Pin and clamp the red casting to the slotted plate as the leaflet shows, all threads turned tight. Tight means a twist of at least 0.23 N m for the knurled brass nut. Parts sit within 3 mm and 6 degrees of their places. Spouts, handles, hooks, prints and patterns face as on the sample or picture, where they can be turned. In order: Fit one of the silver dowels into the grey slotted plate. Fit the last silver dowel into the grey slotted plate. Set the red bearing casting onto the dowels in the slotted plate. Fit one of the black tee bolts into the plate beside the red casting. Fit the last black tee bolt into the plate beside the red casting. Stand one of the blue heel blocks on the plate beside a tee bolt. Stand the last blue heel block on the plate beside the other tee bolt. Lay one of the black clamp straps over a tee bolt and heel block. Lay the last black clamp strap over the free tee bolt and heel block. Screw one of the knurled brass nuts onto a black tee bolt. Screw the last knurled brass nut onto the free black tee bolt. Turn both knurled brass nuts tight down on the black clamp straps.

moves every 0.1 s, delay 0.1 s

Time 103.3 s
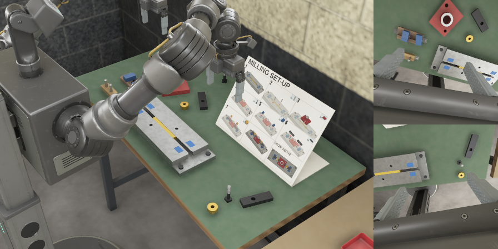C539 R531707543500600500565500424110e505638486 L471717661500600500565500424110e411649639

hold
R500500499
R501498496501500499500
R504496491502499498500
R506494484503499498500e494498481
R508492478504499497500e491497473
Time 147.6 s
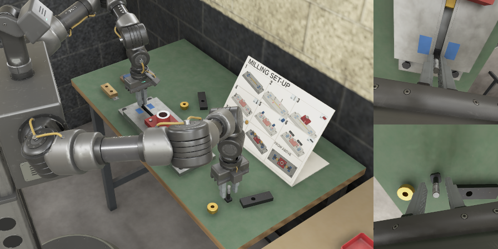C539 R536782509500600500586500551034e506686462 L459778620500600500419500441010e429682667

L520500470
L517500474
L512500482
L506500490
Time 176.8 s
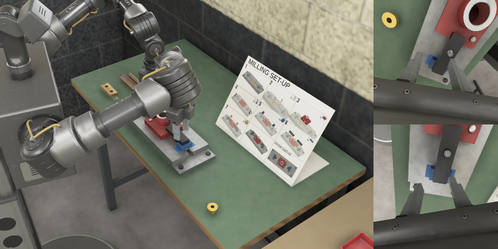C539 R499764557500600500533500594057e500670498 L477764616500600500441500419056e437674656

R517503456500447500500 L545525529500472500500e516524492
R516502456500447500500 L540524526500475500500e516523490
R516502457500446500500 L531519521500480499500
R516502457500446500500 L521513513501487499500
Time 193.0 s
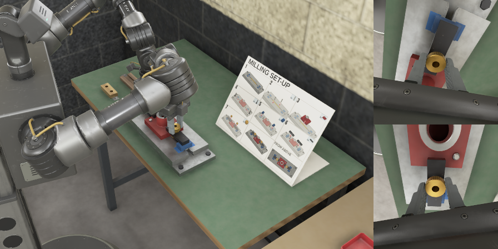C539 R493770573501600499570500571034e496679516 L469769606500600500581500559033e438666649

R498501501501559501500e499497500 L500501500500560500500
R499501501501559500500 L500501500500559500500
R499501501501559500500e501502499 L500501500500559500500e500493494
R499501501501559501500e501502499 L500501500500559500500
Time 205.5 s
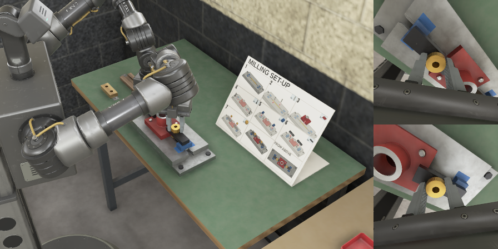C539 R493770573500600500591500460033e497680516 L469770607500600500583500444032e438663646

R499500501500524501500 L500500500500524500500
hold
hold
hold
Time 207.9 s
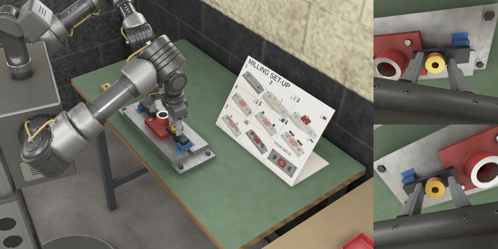C539 R492770573500600499438501579045e488665521 L469770607500600500453500588044e439670651

R500500500500440500500e501501499 L500500499500440500500
R500500500500441500500 L500500500500440500500
R500500500500441500500e500499499 L500499500500441500500
R500500500500440500500 L500500500500441500500e500504502
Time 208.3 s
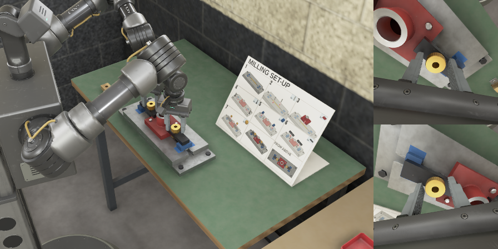C539 R492770573501600499400501505045e487665521 L469770607500600500403500523044e439673653

R500499500500441500500e502501497 L500500500500441500500
R500499500500441500500e503501497 L500500500500440500500
R500500500500441501500e502501498 L500500500500440500500
R500500500500441500500e499499500 L500500500500441500500
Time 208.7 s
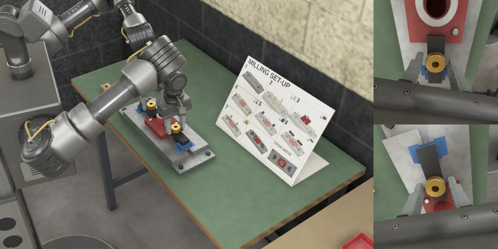C539 R492770573501600500430501428045e488665520 L469770607500600500419500441044e439675654

R500500500500441500500e500499499 L500499500500441500500
R500499500500443500500 L499499500500441500500
R500500500500456500460 L500500499500454500460
R500500500500477500460 L500501499500476500460
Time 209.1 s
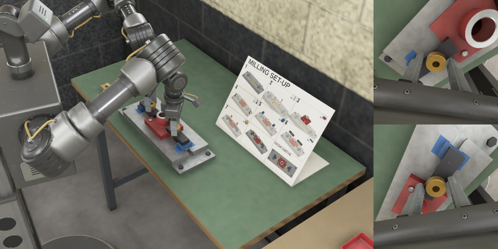C539 R492770573500600501494501400045e487664520 L469770607500600500478500402044e439676654

R500500500500493500460 L500500500500493500460
R500500500500499500466 L500500500500499500490
L500500500500501500490
L500500500500501500490
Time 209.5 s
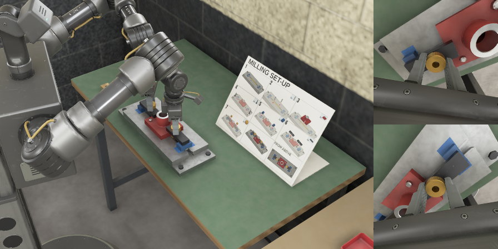C539 R492770573500600501506501400034e486663521 L469770607500600500490500400033e439677655

hold
hold
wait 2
R500500500500491500500 L499500500500490500500
R500499500500483500500 L499499500500482500500
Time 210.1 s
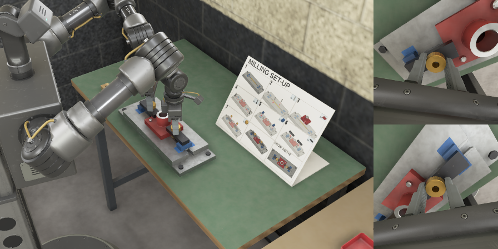C539 R492770574500600501510501401034e486663521 L469770607500600500495500400033e439678655

R499496500500486500500 L500496500500486500500
R499493500500494500500 L500493499
L500493499500499500500
R500493500500504500500 L500493499500504500500
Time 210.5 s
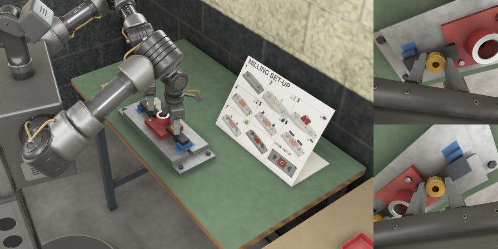C539 R492770574499600501523501403034e485662521 L469770607500600500507500400033e439678655

R499493499500524499500 L499493499500524500500e498491498
R499493499500547499500 L499493499500546499500e497489498
R499493500500559499500 L499493499500559499500e498489496
R499493500500562500500 L499493499500562500500e498490497
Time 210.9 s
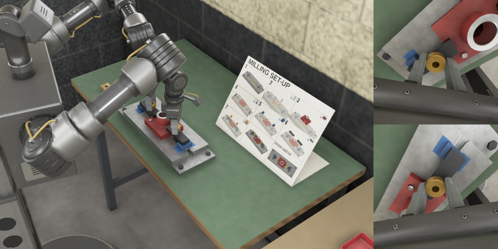C539 R492770574500600500479500402034e487664520 L469770607500600499465499407033e438676655

R499493500500562499500 L499493499500562500500e498490497
R499493499500561499500 L499493499500561499500e498491497
R499493499501562499500 L499493499500562499500e498490496
R499493499500562499500 L499493499500562499500
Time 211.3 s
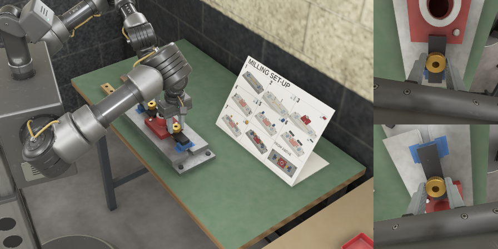C539 R493770574500600500407500464034e492670518 L469770607499600499402499479033e438673653

R499493499500561500500 L499493499500561499500
R499493499500562500500 L498493499500562499500
R498493500500561499500 L498493499500561499500e498489496
R498493500500561499500 L498492499500561499500e498488494
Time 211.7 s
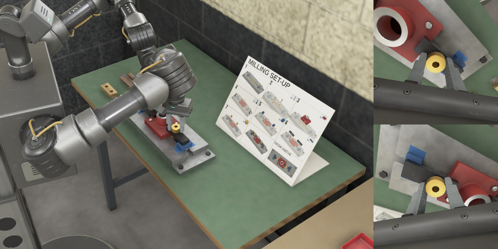C539 R493770573500600499413500549034e495676517 L469770607499600500421500562033e438671652

R498492500500561499500 L499492499500561499500e498489495
R498492500500561499500e500499499 L499492499500561500500e498490496
R498492500500561499500e499496499 L499492499500561500500e497490496
R498492500500562499500e498493499 L498492499500562499500e497490496
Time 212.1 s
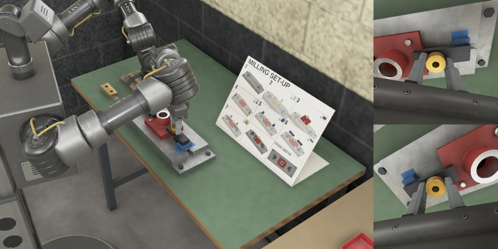C539 R493770573500600499482501598034e496679516 L469770607499600500497500600033e438669650

R498492500500561499500e499496499 L498492499500562499500e497489496
R497492500500560499500e498493499 L499492499500561500500e497490496
R498492500500562500500e499496499 L499492500500561500500e497490496
R498492500500561500500e498494500 L499492500500561500500e497490496
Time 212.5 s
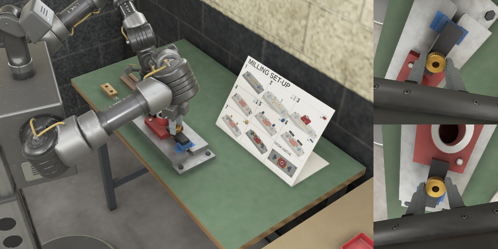C539 R493770573499600500564501577034e496679516 L469770607500600500575500566033e438666649

R498492501500562500500e499496500 L499492500500562500500e497490496
R498492501500562500500e499496500 L499492500500562500500e496490497
R498492501500564500500e499497499 L499492500500563500500e497490496
R498494500500563501500e499496500 L499494500500564500500e496490496
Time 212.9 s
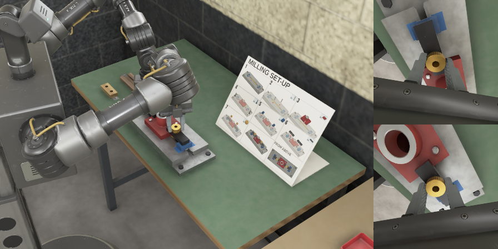C539 R493770573500600500600500501033e496679516 L469769607500600500599500486033e438664647

R498494500500564500500e499497499 L499494499500564499500e496490496
R498495499500561501500e502503498 L498495499500562500490e497492496
R497496499500540501500 L498496499500541500490e498494497
R497497499500518501500 L498496499500518500490
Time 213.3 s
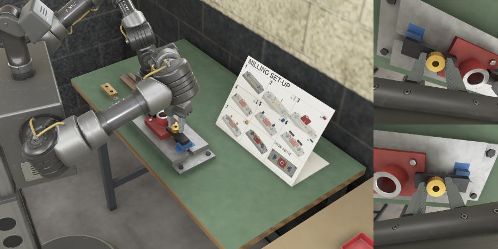C539 R493769574500600501574500433034e497679515 L469769607500600500563500422034e437661645

hold
hold
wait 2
R497497499500502500515 L498497499500502500515
hold
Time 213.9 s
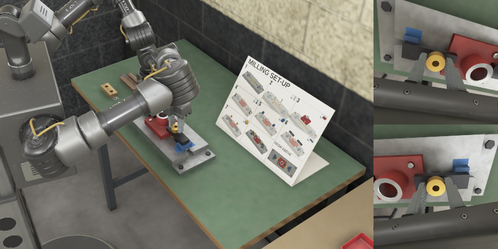C539 R493769574500600500572500431034e497679515 L469769607500600500561500421033e437661645

hold
hold
hold
R501501500500500501500
